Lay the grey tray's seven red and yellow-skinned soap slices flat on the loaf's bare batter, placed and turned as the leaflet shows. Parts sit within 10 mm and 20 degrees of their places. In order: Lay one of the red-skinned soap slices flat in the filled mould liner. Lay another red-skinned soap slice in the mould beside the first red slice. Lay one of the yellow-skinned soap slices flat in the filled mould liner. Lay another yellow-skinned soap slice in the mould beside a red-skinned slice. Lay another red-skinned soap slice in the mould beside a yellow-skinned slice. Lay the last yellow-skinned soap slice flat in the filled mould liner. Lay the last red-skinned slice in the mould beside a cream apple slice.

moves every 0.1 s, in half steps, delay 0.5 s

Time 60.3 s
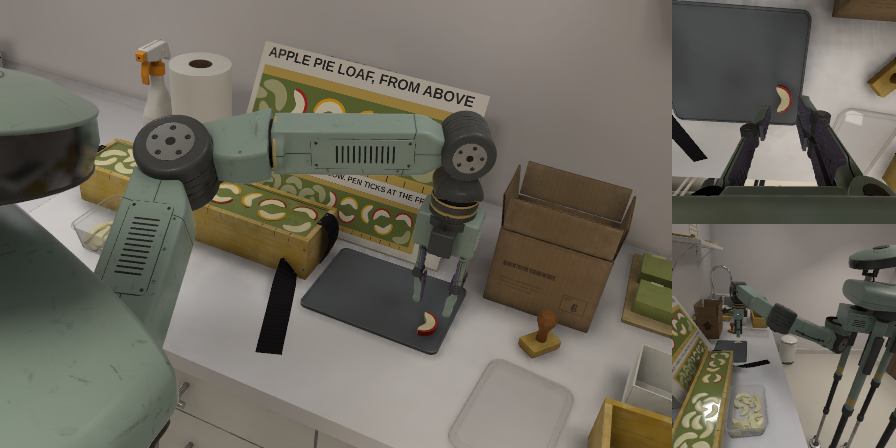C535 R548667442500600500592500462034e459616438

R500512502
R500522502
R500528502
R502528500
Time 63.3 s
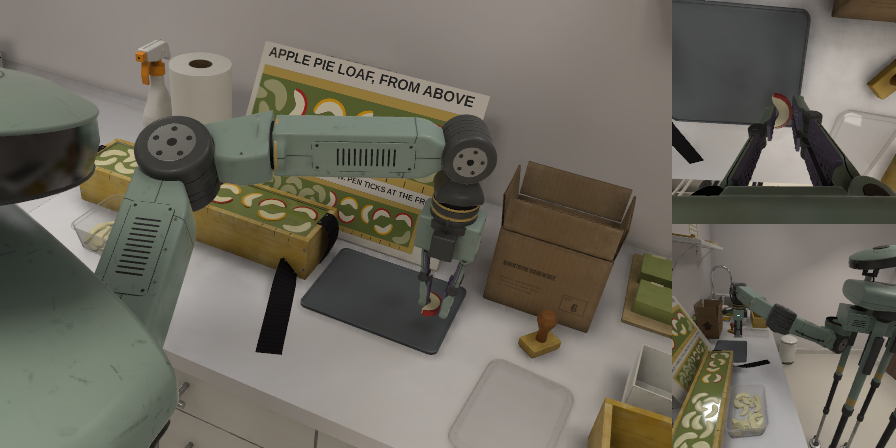C535 R548667442500600500593500463020e459616438

R426444551
R405460567499502502500
R393474576499504502500
R388486579
R389496577
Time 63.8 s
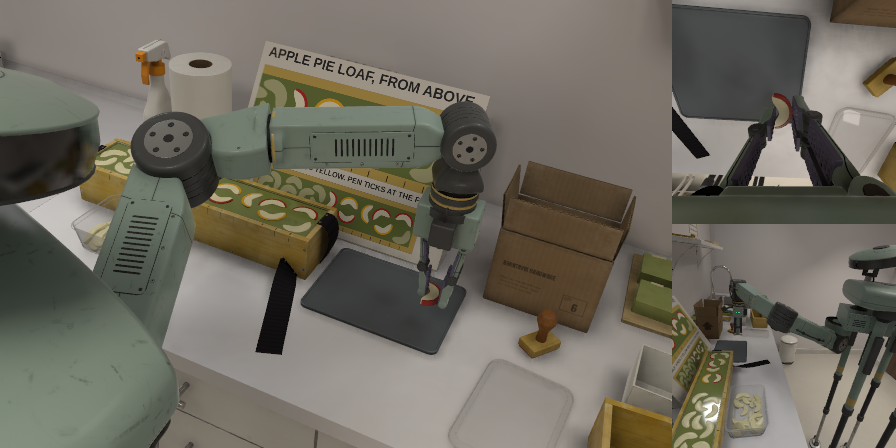C535 R547662444500600500593500463020e457613437

R389500577500502502500
R389500577500504500500
R390500579500504500500
R388500579
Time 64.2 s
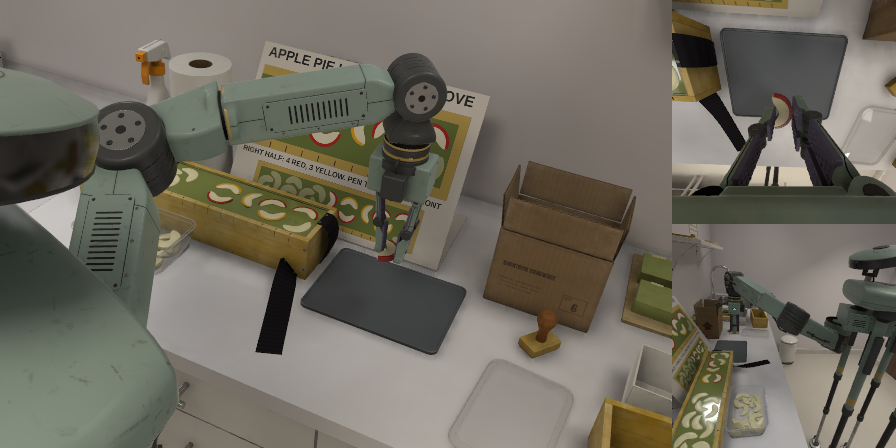C535 R528652456500600500592500461020e443611436

R388500579502502501500
R391502576502504501500
R391502576
R391506576500502502500
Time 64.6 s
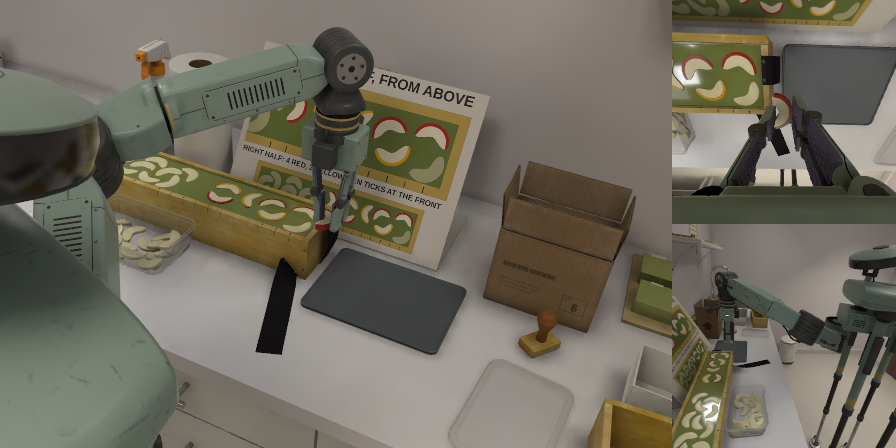C535 R505652472500600499591500459020e427614434

R395510573500502502500
R411516563
R428522551
R462526528
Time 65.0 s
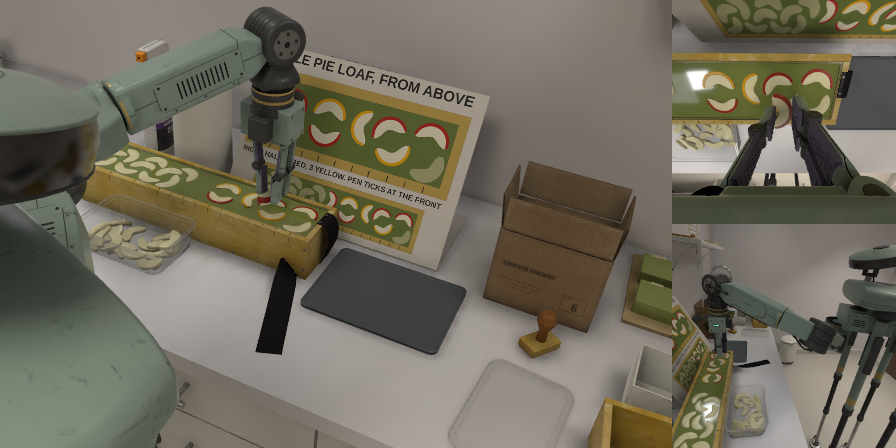C535 R482652489500600500590499457020e417616431

R486528512
R500524502
R502518501500500500510
R500508500500500500508
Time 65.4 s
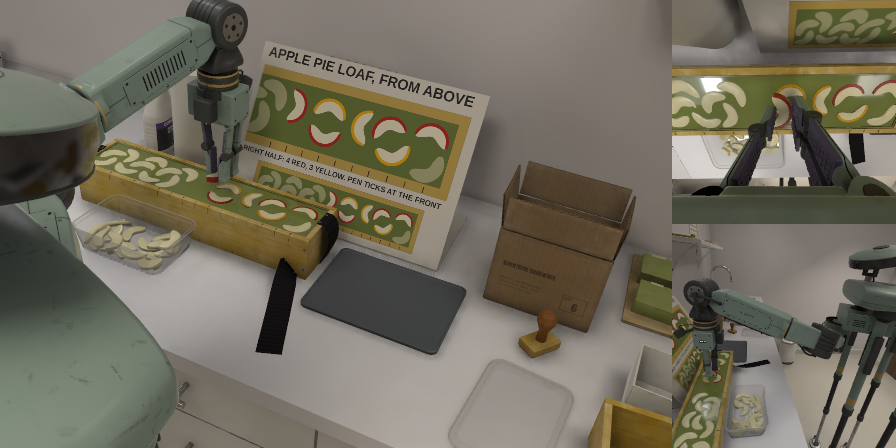C535 R460654503500600499590499456020e414619431

hold
hold
hold
hold
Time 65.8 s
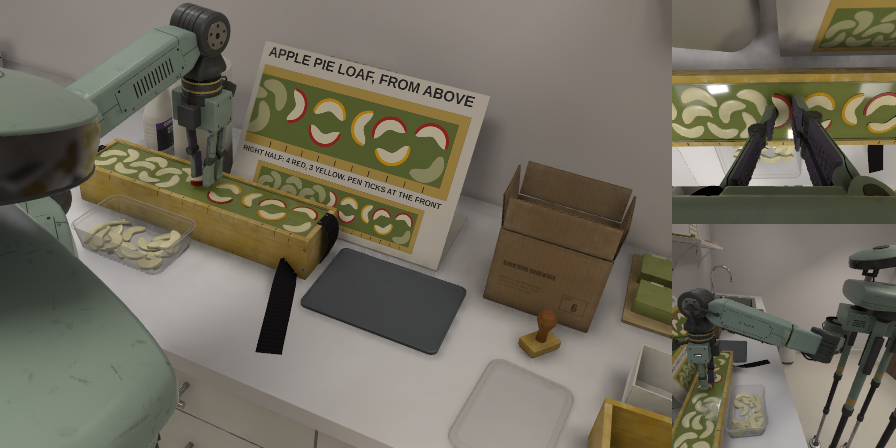C535 R455659507499600500590500455020e413622431

R502484500
R502466500502500500540
R505440497512500497540
R509426494523500494540
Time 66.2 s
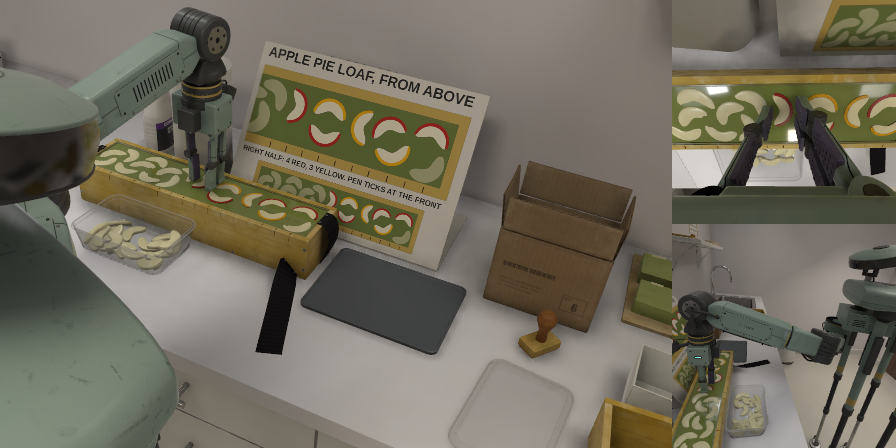C535 R455660507499600500590500455028e412622431

R516418488540500488540e439476455
R526426481554500485540
R535430477564500482540
R545436474566502482540
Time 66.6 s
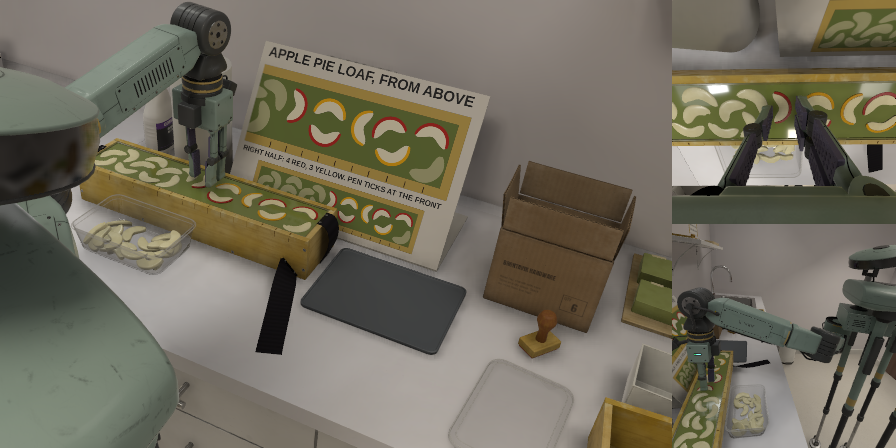C535 R455657507500600500590500455028e413621431

R549444473564502482540
R555448472561502481540
R565446470557502482537
R574444467550502484500
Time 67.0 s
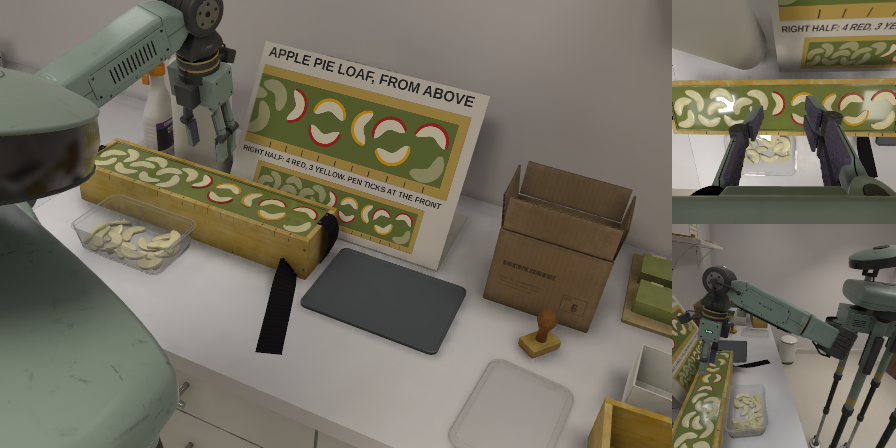C535 R458642505506596526590506456057e403616423

R575446471529500491500e519498520
R572450474e542498543
R555462482e541494539
R534476489e530496528
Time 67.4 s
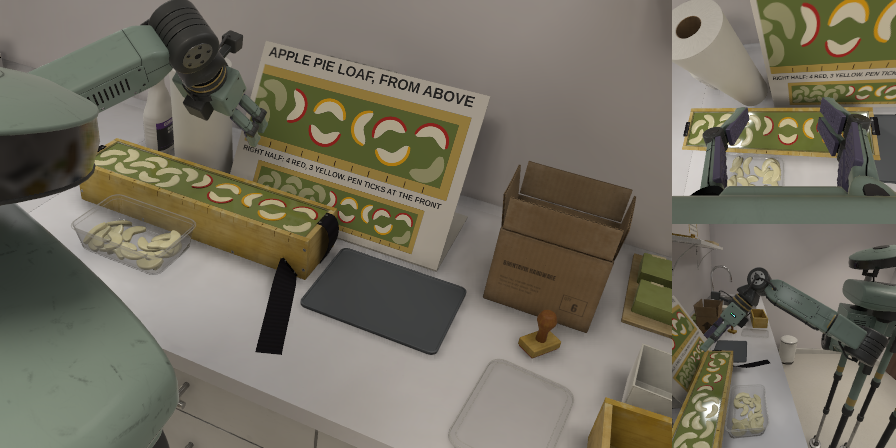C535 R468629500517573566591515461092e389616410

R517486494e517504518
Re506504507
hold
hold
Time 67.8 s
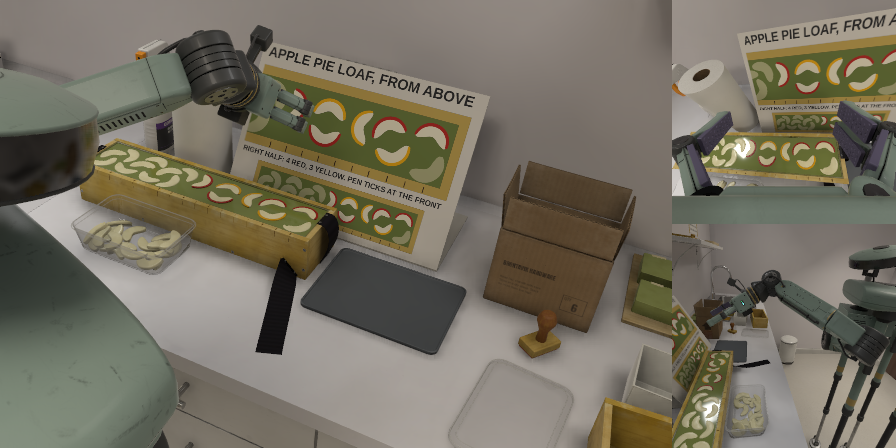C535 R483618493522555581592517464120e391615412

hold
hold
hold
hold
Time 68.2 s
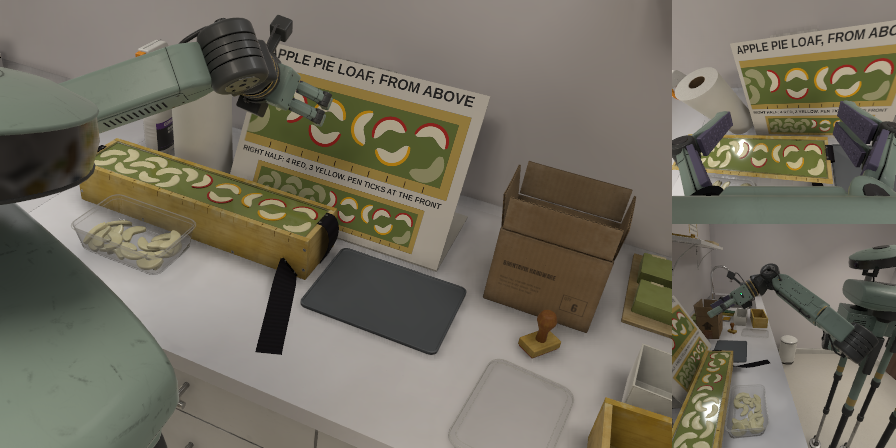C535 R488614492522555581592517464120e395615416

hold
hold
hold
hold
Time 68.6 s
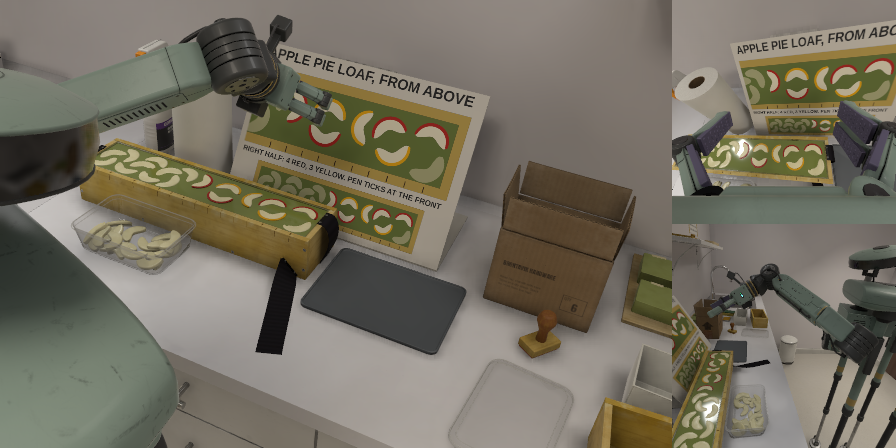C535 R488614492522555581592517464120e395615416

hold
hold
hold
hold
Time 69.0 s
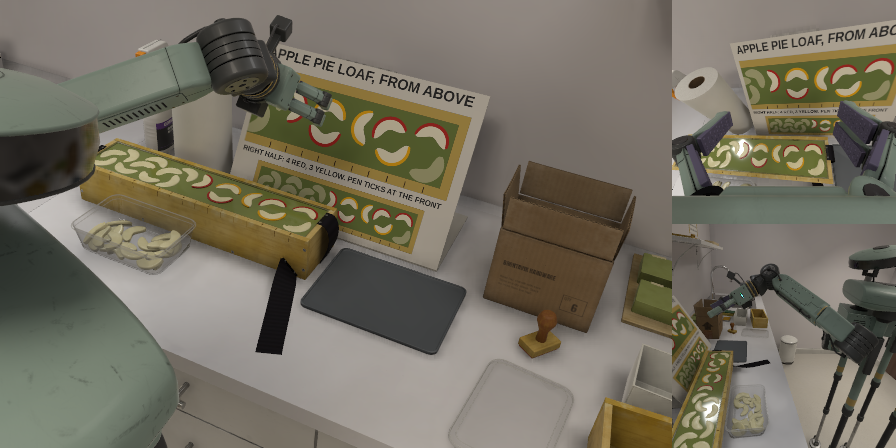C535 R488615492522555581592517464120e395615416

done
